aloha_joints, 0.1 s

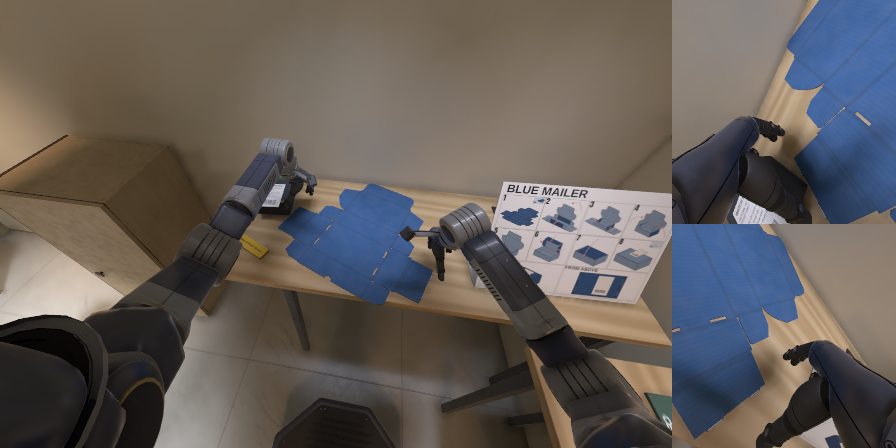R joints 38 46 -68 90 21 -88 27, 533 -196 81, -18 -20 -96, 98 3 -19, 96, tips 15 -12 123, 24 105 124, 6 106 125, -10 40 66, -21 39 60. L joints 14 64 -36 34 32 -64 -25, 707 240 81, -9 25 -96, -89 42 19, 96, tips 15 12 123, 24 -105 124, 6 -106 125, -10 -40 66, -21 -39 60. Torso joints 626. Base. Camera 112 13 664, 65 11 -75, 16 -99 0
[0.247, 1.110, -0.626, 0.598, 0.563, -1.123, -0.432, 1.00, 0.015, 0.012, 0.123, 0.024, -0.105, 0.124, 0.006, -0.106, 0.125, -0.010, -0.040, 0.066, -0.021, -0.039, 0.060, 0.665, 0.803, -1.194, 1.571, 0.375, -1.531, 0.477, 1.00, 0.015, -0.012, 0.123, 0.024, 0.105, 0.124, 0.006, 0.106, 0.125, -0.010, 0.040, 0.066, -0.021, 0.039, 0.060, 0.626, 0.000, 0.000, 0.000]

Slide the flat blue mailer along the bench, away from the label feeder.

[0.246, 1.091, -0.632, 0.613, 0.554, -1.115, -0.419, 1.00, 0.015, 0.012, 0.123, 0.023, -0.106, 0.124, 0.006, -0.106, 0.125, -0.010, -0.040, 0.066, -0.021, -0.039, 0.060, 0.672, 0.785, -1.205, 1.566, 0.361, -1.515, 0.477, 1.00, 0.015, -0.012, 0.123, 0.023, 0.106, 0.124, 0.006, 0.106, 0.125, -0.010, 0.041, 0.067, -0.021, 0.039, 0.060, 0.626, 0.000, 0.000, 0.000]
